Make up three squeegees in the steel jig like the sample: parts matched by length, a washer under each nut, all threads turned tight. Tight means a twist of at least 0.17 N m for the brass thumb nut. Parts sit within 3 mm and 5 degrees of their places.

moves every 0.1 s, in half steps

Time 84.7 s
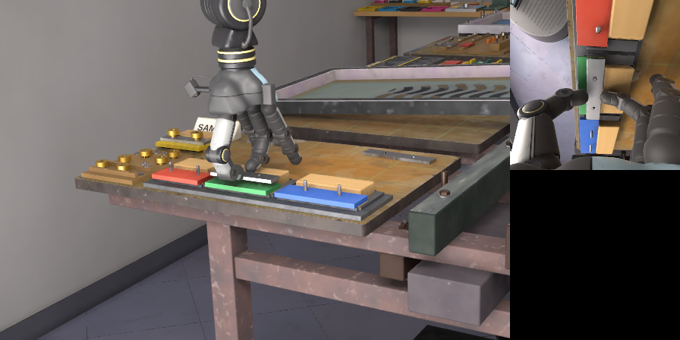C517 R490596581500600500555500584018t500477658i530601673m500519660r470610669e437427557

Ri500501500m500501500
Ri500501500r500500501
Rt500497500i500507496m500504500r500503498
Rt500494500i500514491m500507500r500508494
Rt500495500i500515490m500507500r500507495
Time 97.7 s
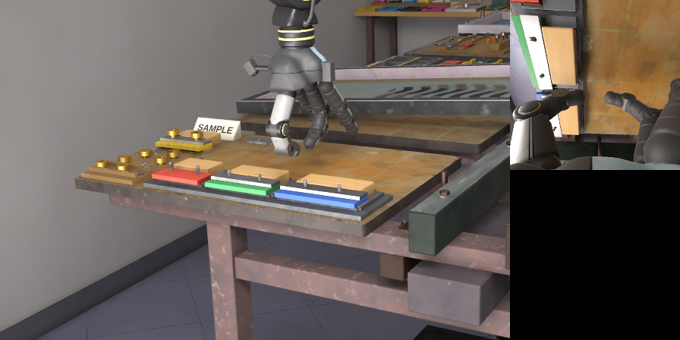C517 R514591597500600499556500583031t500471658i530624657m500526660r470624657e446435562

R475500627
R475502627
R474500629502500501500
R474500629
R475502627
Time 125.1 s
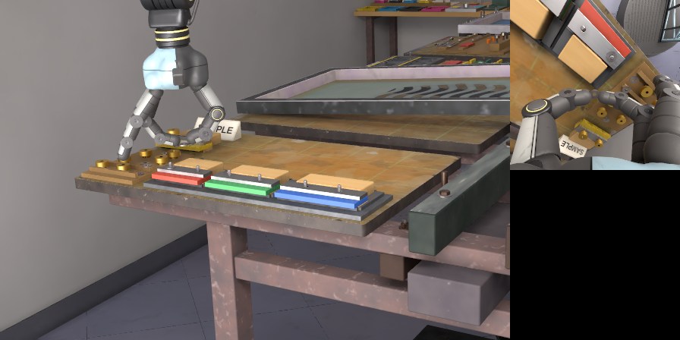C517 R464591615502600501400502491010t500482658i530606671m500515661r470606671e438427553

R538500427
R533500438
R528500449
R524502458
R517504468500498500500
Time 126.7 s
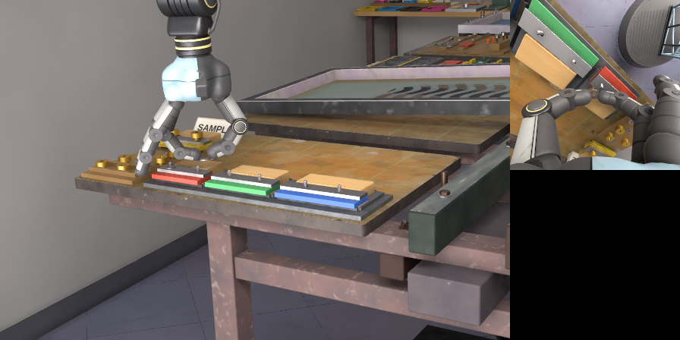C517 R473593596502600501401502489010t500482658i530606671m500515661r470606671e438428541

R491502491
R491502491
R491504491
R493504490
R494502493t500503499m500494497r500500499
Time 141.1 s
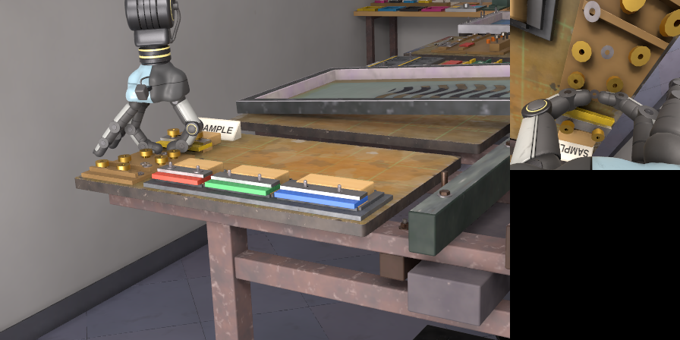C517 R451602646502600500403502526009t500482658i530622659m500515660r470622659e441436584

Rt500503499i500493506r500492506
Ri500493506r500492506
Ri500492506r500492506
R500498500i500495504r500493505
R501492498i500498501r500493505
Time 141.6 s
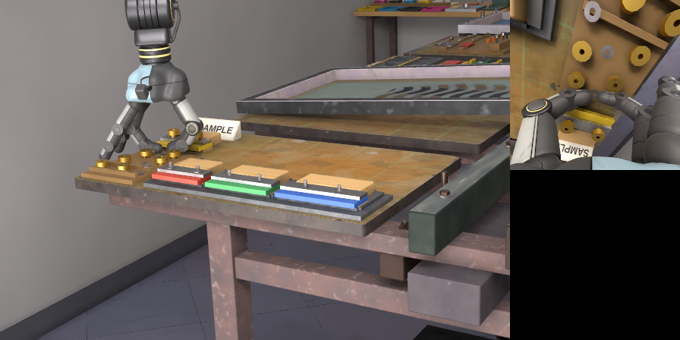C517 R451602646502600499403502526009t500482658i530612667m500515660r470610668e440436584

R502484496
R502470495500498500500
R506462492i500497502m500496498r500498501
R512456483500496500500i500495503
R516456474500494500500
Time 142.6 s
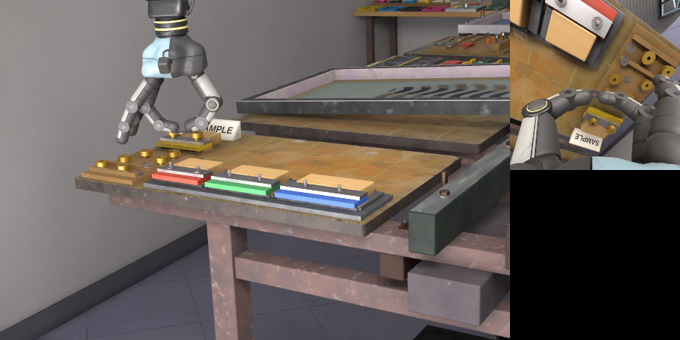C517 R461588629502600500401502514009t500482658i530605671m500515660r470605671e437428562

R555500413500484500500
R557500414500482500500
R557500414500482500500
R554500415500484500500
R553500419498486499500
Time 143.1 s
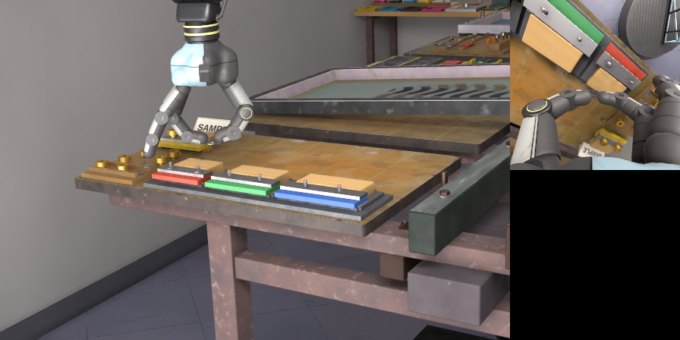C517 R477588603501600501400501497009t500482658i530605671m500515660r470605671e439428543

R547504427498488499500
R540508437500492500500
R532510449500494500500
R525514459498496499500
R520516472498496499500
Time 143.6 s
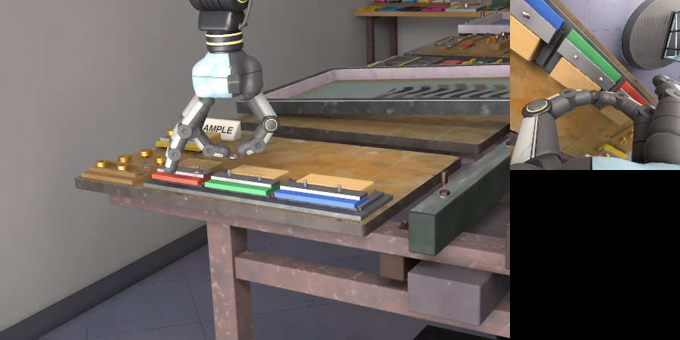C517 R486591589501600500401501490009t500482658i530605671m500515660r470605671e442431532

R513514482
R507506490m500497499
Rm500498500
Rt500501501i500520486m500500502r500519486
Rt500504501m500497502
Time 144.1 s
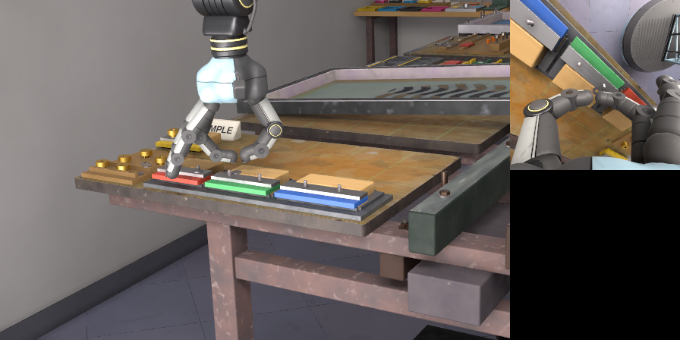C517 R488592587501600500401501489002t500485658i530615664m500511659r470615665e443432531

hold
R497500501500502500500t500498500m500504500
R494504504500508496500t500493500m500509500
R490508507502514492500t500492500m500510500
Rt500494500
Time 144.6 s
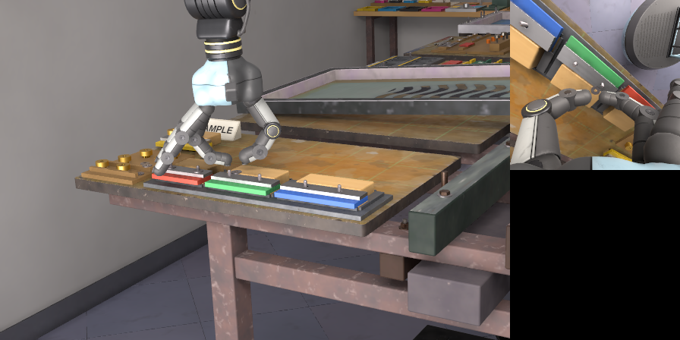C517 R486593588505600500400505496013t500481658i530624657m500517660r470624657e442431534

R496502500501504498500
R501500498
hold
hold
hold
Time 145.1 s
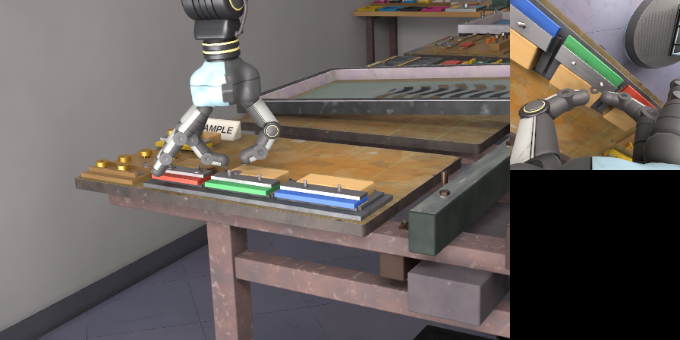C517 R486593588505600501400505496017t500479658i530624657m500519660r470624657e441430535

hold
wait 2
R500506500
R500510500500498500500
R500512500
R498512499
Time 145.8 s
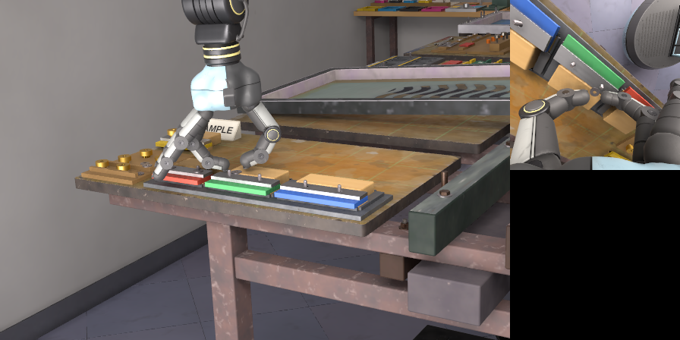C517 R486595588505600501400505495017t500479658i530624657m500519660r470624657e442431535

R498512499
R500512500
R500510500
R500498500
hold
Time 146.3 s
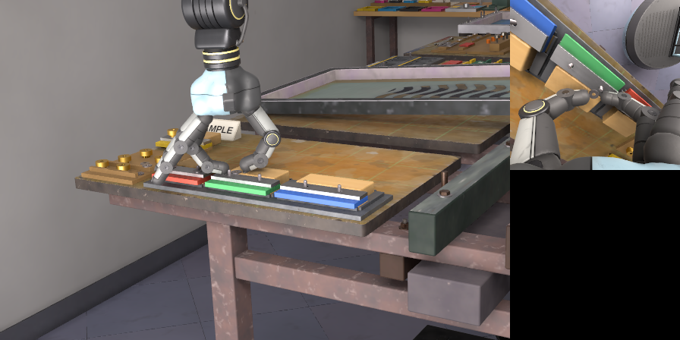C517 R486597588505600501400505496017t500479658i530624657m500519660r470624657e444432536

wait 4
Rt500503500m500499500
Rt500506500m500495500
hold
Rm500495500
Rt500503500m500501500
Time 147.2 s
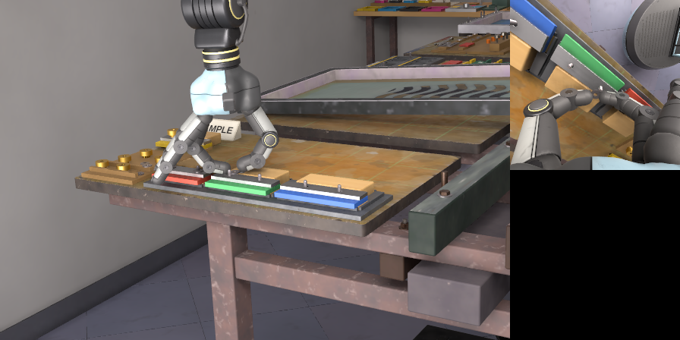C517 R486597588505600501400505495009t500484658i530624657m500516661r470624657e444432536

Rt500499499m500498498
Rt500500498i500494505m500495497r500495505
R500502500i500493506r500493506
Rt500501499i500492506m500496499r500493506
R500502500i500492506m500498499r500494505
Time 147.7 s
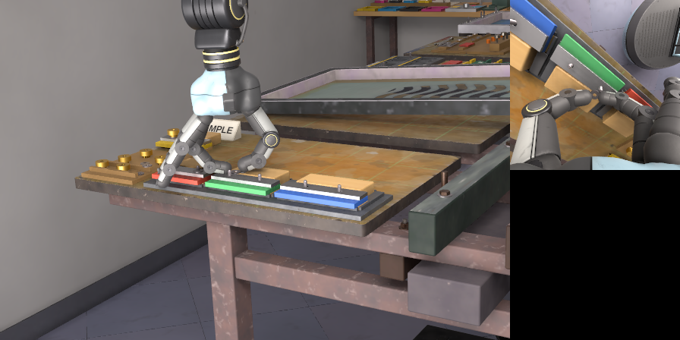C517 R486597588505600501400505495009t500482657i530617663m500515660r470619662e444432536

Ri500493505r500494504
Ri500495504r500496503
Rm500498500
Ri500498501r500495504
Ri500498501m500497499
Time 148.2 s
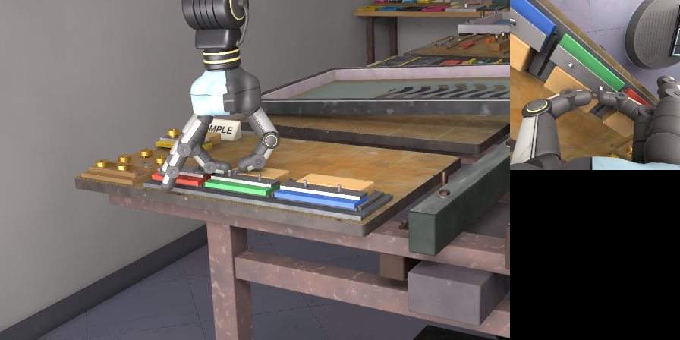C517 R486597588505600501400505495009t500483657i530610668m500515659r470616664e444432536

Ri500497502
Rt500502499i500497502r500497502
R500500500500500500500i500497502m500497499
R500494500r500496503
R503488499499500497500i500498501r500495504
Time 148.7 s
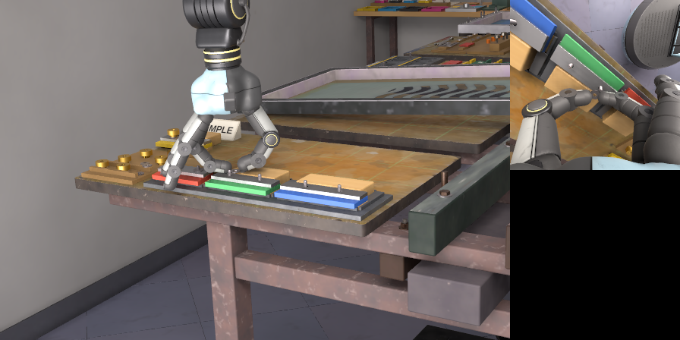C517 R486596588504600501400504495008t500483657i530607670m500515660r470614666e444432535

R503480499499498497500i500499500m500498499r500496503
R503478499498494499500i500502499r500500499
R507484494500492500500r500504497
R510492492500492500500i500503498
R508496493
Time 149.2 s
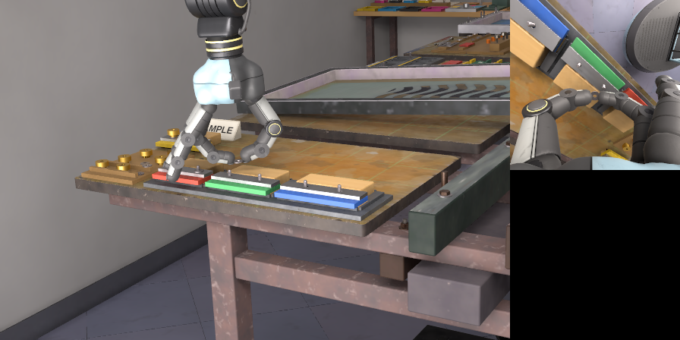C517 R488592587505600500401505490008t500483657i530609669m500515660r470614666e441431533

R503498497500498500500
R500500500
hold
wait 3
R490502493
R482506487
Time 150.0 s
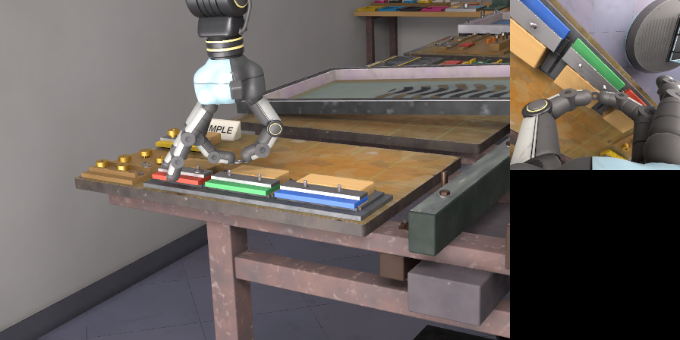C517 R487592586505600500401505489008t500483657i530609668m500515660r470616665e441430532

R481506485
R484504486
R490504493
hold
hold
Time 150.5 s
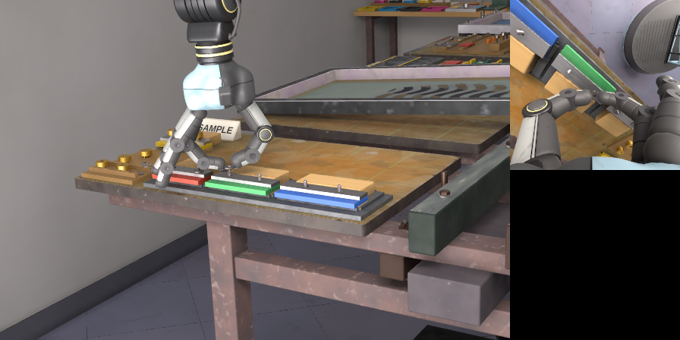C517 R484594583505600501401505489008t500483657i530609668m500515660r470616665e439429532

hold
R500500500
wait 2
R500500500500498500500
R500502500
R503506499
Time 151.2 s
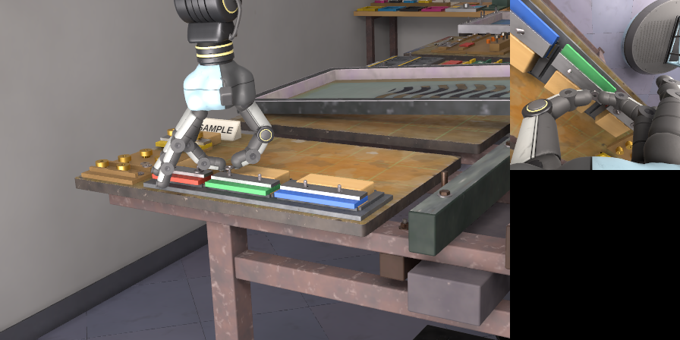C517 R484594584505600500401505488008t500483657i530609668m500515660r470616665e440430532

R503508499
R500510500
R498512499
R500510500
Rt500501500i500501500
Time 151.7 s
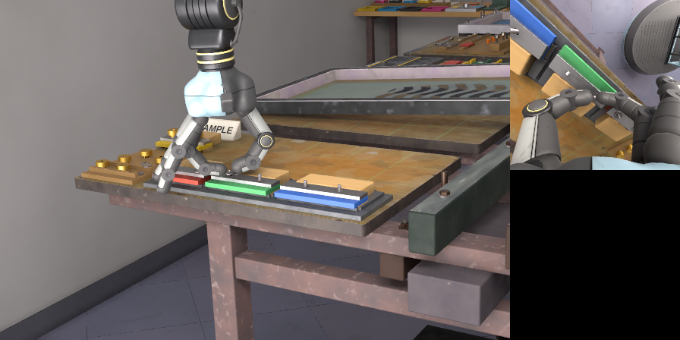C517 R484597583505600500401505488007t500484657i530609668m500514659r470616665e442431533

Rm500498500
hold
hold
Ri500501499r500501499
Rt500498500i500507495m500502500r500504496
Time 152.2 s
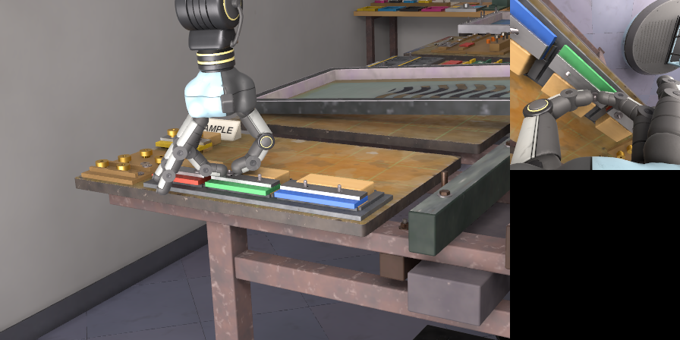C517 R484597583505600500401505488006t500484657i530610668m500514660r470616665e442431533

Rt500495501i500512491m500505501r500505496
Rt500495501i500513490m500506501r500506495
Ri500508493
Rm500502500r500505496
Rr500505496
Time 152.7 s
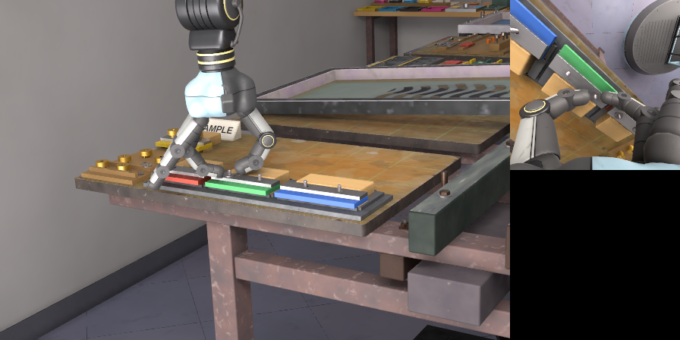C517 R484597583505600501401505488016t500480658i530624658m500519660r470619662e442431533

Rt500499500r500505496
Rr500503497
hold
R500494500
R500484500
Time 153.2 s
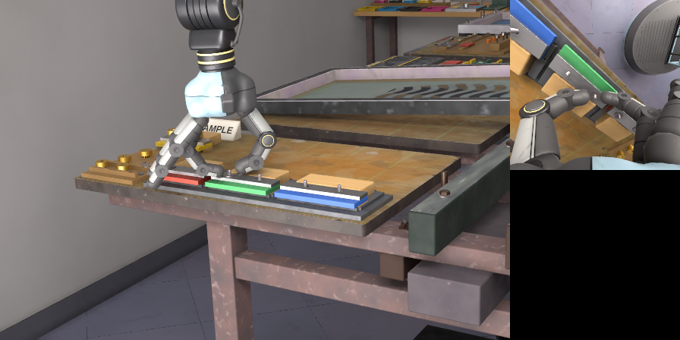C517 R484596584505600500401505488017t500479658i530625657m500519660r470624657e442431533

R500466500
R500450500
R498444499
R500452500
R502470501
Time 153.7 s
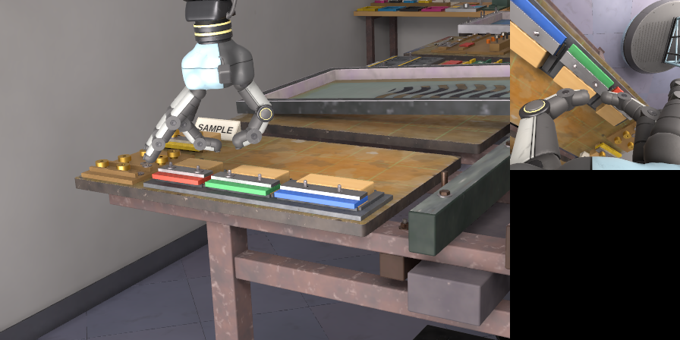C517 R484584584505600500401505489017t500479658i530625657m500519660r470624657e433425529

R500488500
hold
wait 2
Rt500497503m500503503
Rt500482514m500517513
Rt500458521m500543520
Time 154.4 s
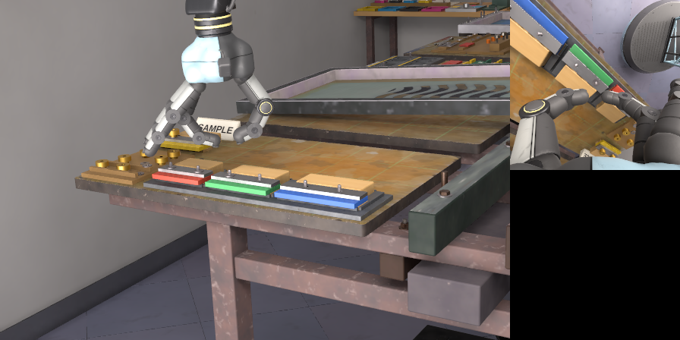C517 R484583584505600500401505488026t500475662i530625657m500524665r470624657e431425529

Rt500442516m500558515
Rt500448506m500551504
Rt500464498
Rt500481496m500514497
hold
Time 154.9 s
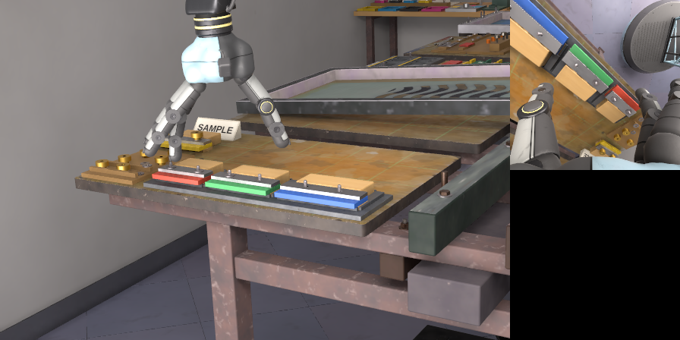C517 R484583584505600500401505488152t500411678i530625657m500587679r470624657e431425529

Rt500498499
R498498505500500504500t500503499m500496500
R492494514499500513500t500506499m500492500
R486492522498498514500t500509499m500489500
R480496528t500510500m500490500
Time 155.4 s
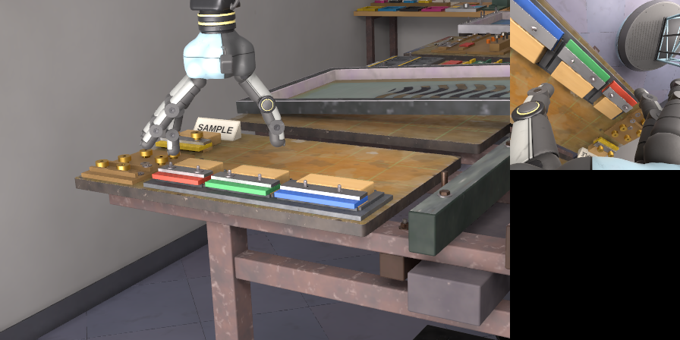C517 R482582586499600500401499488144t500414676i530625657m500582678r470624657e434426528

R476500533t500510500m500490500
R474500532500498500500t500508500m500490500
R477500531t500507500m500489500
R477500531t500506500m500489500
R476500533499498502500t500506500m500489500
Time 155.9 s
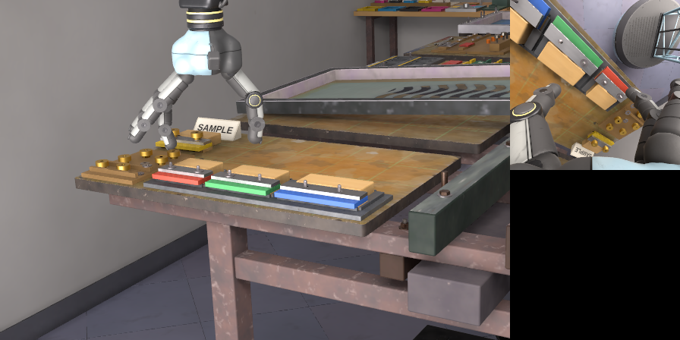C517 R476582595498600499401498487116t500427677i530625657m500566678r470624657e434426533

R474500532t500507499m500489499
R477500531502498501500t500508499m500489500
R477500531502496501500t500508499m500489500
R475500530t500509500m500489500
R475500530500498500500t500509500m500488500
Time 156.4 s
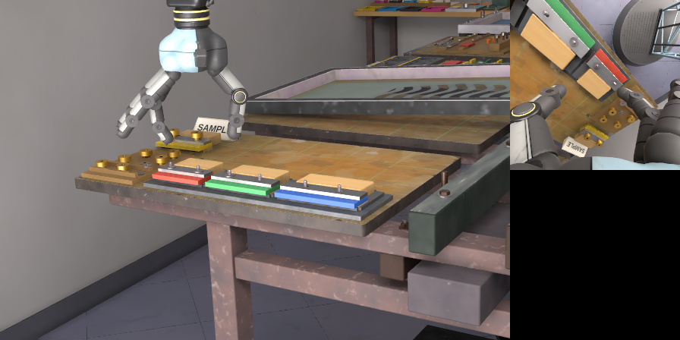C517 R470582603497600499401497484089t500437676i530625657m500549678r470624657e435425538

R477498531500498500500t500510500m500488500
R477498531500498500500t500510500m500488500
R477500531500498500500t500509500m500488500
R477500531500496500500t500509500m500488500
R477500531t500510500m500495500
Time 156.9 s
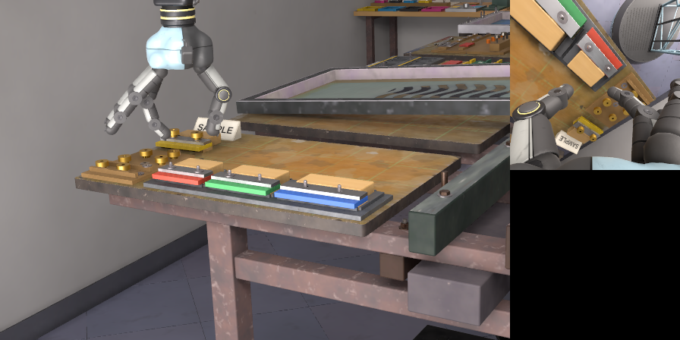C517 R463582612497600499402497482058t500450676i530625657m500531678r470624657e434425544

R477500531502498501500t500512500m500496500
R477500531502498501500t500512500m500498500
R477500531500498500500t500512500
R477500531500496500500t500508500
R477502531t500502499i500498502m500494499r500498502
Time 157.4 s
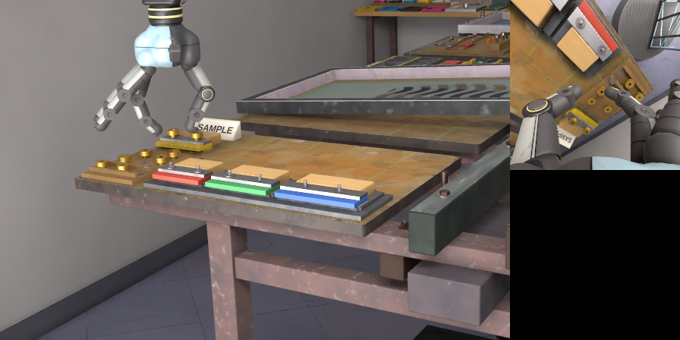C517 R457582620497600499402497480038t500466676i530625657m500527678r470624657e435425550

R475502530t500501500i500501500m500499500r500501500
R475504530500498500500t500504500m500501500
R477508531500496500500t500503500i500499501m500499500r500499500
R477510531t500504499i500495504m500495498r500496504
R478512529t500502500i500501499m500501500r500501499
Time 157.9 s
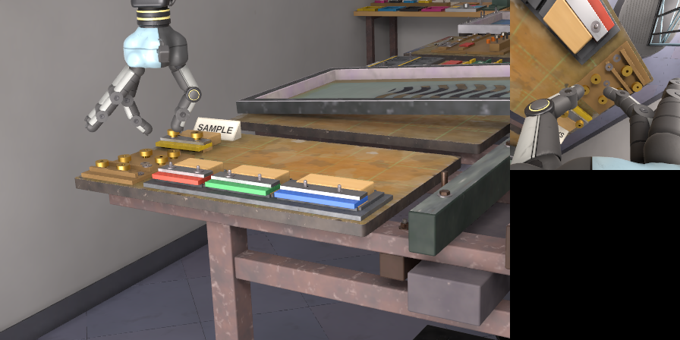C517 R451584629498600499403497478032t500469676i530622660m500524677r470621660e436427557

R478512529500498500500t500502500i500504496r500504496
R479514528i500505496
R479518528502498501500i500505496
R479520528502498501500
R479520526500498500500i500501499
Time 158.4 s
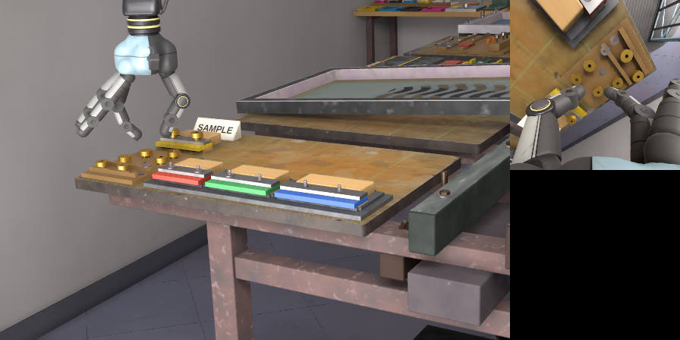C517 R446588637497600499403497476032t500471676i530624658m500526678r470625657e439429565

R480520524i500501499
R483518523i500502498
R488514517
hold
hold
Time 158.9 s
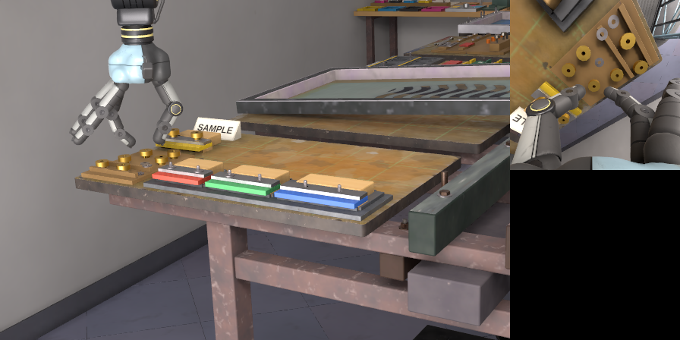C517 R442592642497600499403497476032t500471676i530623659m500526678r470625656e440432571

hold
hold
hold
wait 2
R500502500500498500500
R500506500
